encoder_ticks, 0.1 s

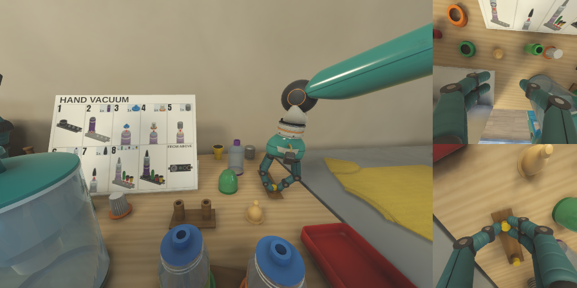R joints 87 55 -92 85 93 -62 -21, 523 -205 812, 3 7 -100, 36 93 8, 8, tips 0 -14 145, 12 11 147, -12 11 147. L joints 109 86 -106 104 -76 72 -54, 450 361 965, 0 1 -100, 1 -100 -1, 50, tips 0 34 145, 12 -33 147, -12 -33 147. Torso joints 472. Base. Head -5 21. Camera 200 -9 1063, 93 -9 -35, -10 -100 0
3042,2670,999,3015,3111,1345,1809,8,0,-14,145,12,11,147,-12,11,147,3292,3022,847,3234,1187,2869,1436,50,0,34,145,12,-33,147,-12,-33,147,472,0,0,2048,1986,2284

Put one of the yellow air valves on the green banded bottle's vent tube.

3052,2678,1004,3025,3117,1334,1811,0,0,-10,144,12,9,146,-12,7,146,3292,3022,847,3234,1187,2869,1436,50,0,34,145,12,-33,147,-12,-34,147,472,0,0,2048,1986,2284
